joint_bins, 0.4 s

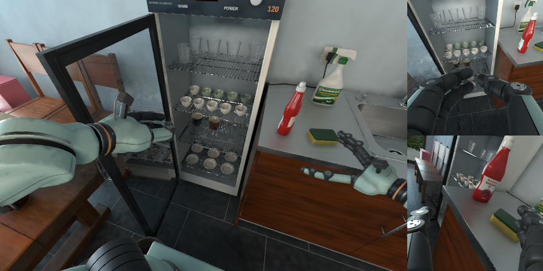R joints 26 9 0 129 67 66 -94, 571 -230 442, 65 72 -23, 75 -57 34, 152, tips 0 -92 177, 15 90 178, -15 90 178. L joints -27 -49 4 142 146 -47 -43, 365 259 596, 88 -9 -46, -11 -99 -2, 4, tips 0 14 177, 15 -13 178, -15 -13 178. Torso joints 326. Camera 48 28 898, 70 25 -67, 33 -94 0

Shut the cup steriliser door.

128 128 128 128 128 128 128 255 128 128 128 128 128 128 128 128 128 156 98 146 113 141 87 141 9 128 128 128 128 128 128 128 128 128 128
